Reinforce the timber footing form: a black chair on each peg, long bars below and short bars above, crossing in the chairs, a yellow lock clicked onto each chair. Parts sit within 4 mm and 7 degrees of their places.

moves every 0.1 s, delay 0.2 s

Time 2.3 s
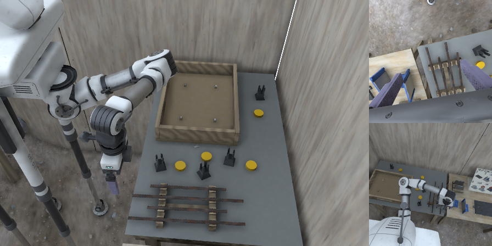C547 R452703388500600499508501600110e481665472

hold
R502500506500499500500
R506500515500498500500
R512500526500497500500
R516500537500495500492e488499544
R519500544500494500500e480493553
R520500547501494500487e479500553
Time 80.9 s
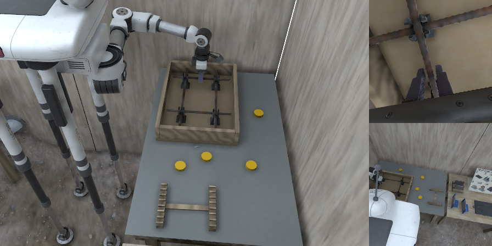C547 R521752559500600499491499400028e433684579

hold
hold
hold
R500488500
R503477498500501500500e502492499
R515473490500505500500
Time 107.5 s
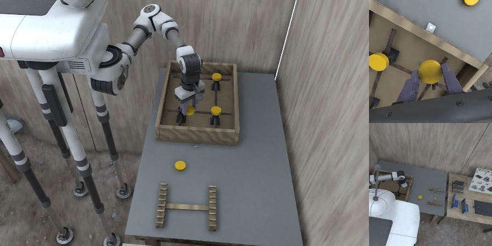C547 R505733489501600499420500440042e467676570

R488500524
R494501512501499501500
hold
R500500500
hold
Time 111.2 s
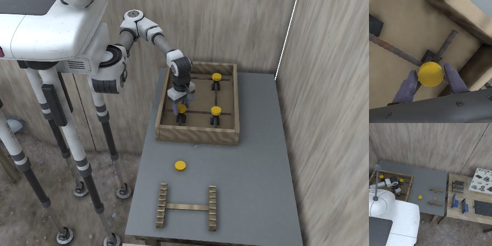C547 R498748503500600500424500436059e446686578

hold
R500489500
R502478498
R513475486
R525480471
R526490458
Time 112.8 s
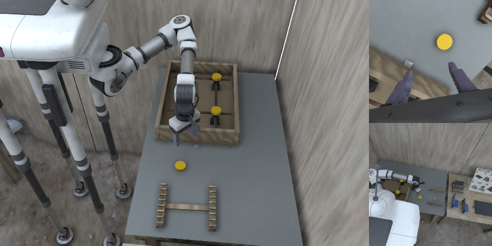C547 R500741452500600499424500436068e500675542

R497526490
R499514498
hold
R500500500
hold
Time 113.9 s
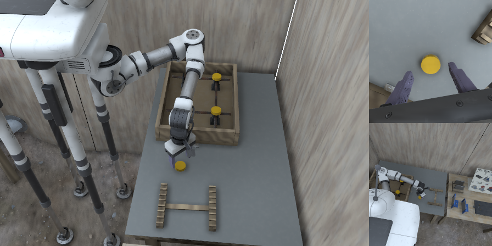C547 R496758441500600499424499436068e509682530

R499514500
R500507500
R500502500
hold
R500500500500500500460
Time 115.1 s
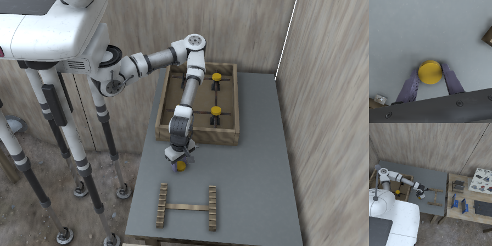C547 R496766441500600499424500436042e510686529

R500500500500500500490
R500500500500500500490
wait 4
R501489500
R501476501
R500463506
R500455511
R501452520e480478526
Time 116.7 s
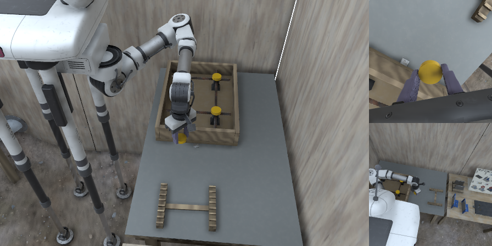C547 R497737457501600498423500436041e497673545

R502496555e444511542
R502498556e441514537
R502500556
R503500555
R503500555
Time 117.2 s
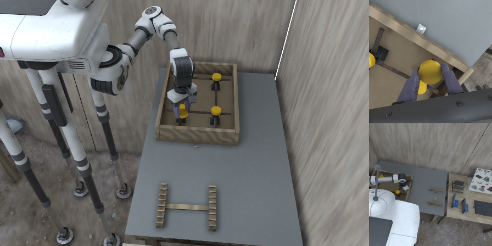C547 R499733486501600498423499436041e468677569

R502500555
R502500556
R503501556
R503501555
R503500555
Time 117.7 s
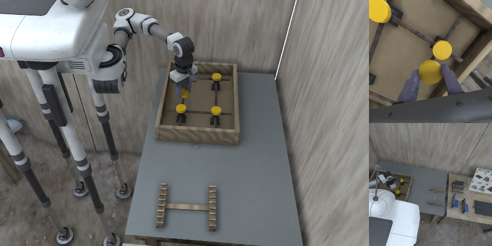C547 R500733516501600498424500436041e438685579

R503500555e469498498
R502500555e473488496
R502500554
R503500550
R502500540
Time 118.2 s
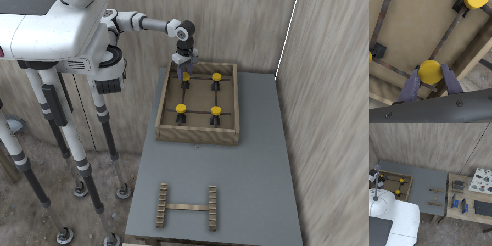C547 R502733545501600499424500436041e419686579

R501500528
R501500514
R501500504
R500500500500500501500
hold
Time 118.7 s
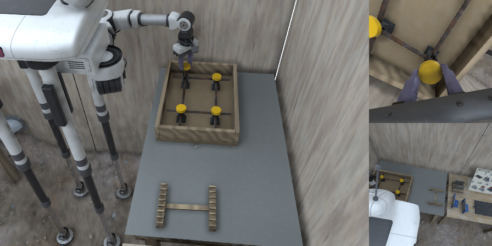C547 R503733561501600499424500436041e414686578

hold
R500510500
R500519500
R500523500
R500522500
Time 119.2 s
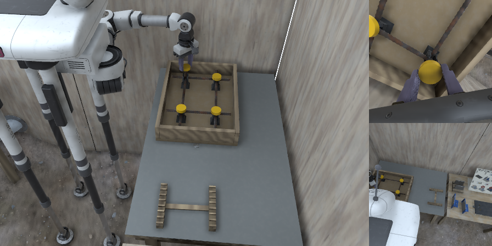C547 R503736561500600499424499435041e414687578

R500519500
R500514500
R500511500
R500509500
R500511500
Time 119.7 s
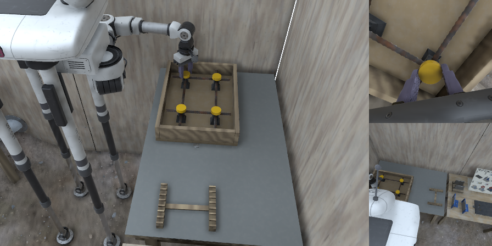C547 R503746561500600499424499436041e414692578

R500514500
R500517500
R500519500
R500518500
hold
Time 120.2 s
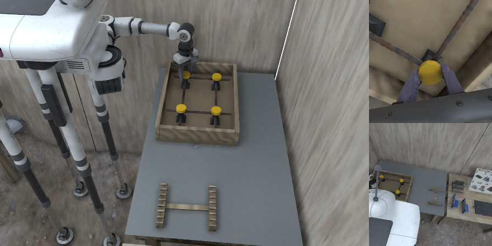C547 R503747561501600499423500436042e414693578

hold
hold
R500509500
R500504500
R500500500
R500497500
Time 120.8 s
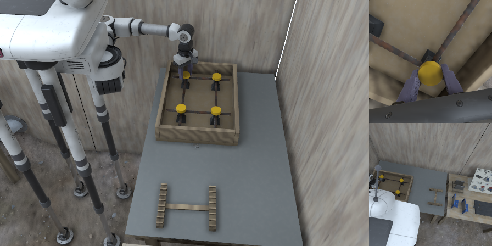C547 R503747561501600499423500436041e414693578

hold
hold
hold
R500500500
R500502500500500500527
hold
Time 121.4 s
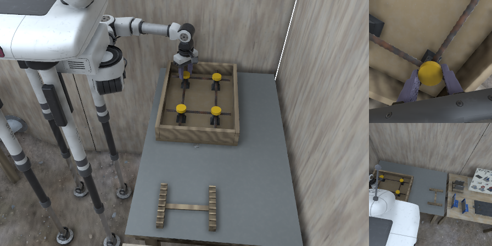C547 R503747561500600499424499435041e414693578

hold
hold
hold
hold
hold
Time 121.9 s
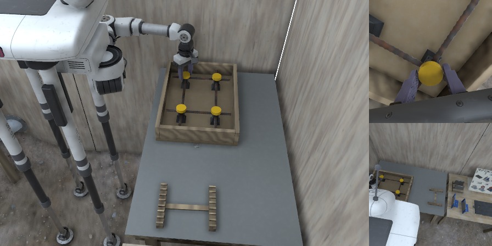C547 R503747561500600499424500436054e414693578

hold
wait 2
R500489500
R500476500
R500461500
R499452499
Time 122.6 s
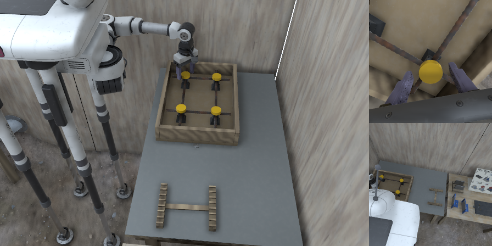C547 R503744561500600499424499435068e414692578

R496448496
R492451492e494462493
R488465488e489466492
R487480487
R491492492
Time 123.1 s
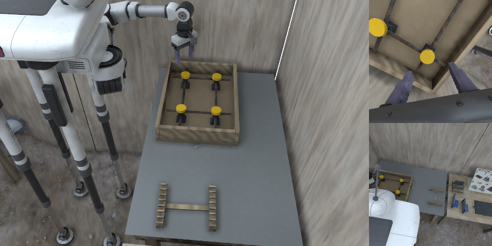C547 R500720559500600499424500436068e413677577

hold
hold
hold
hold
hold
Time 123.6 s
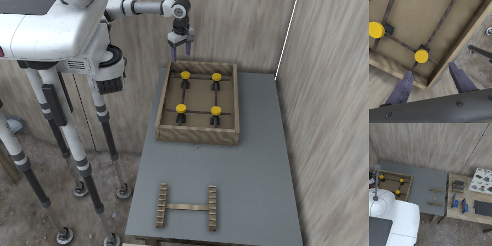C547 R497716556500600499424500436068e410673575

hold
hold
hold
hold
hold
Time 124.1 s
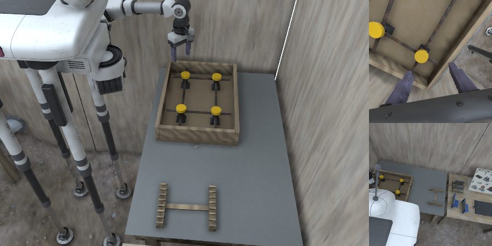C547 R497716556500600499424499436068e410673575

done
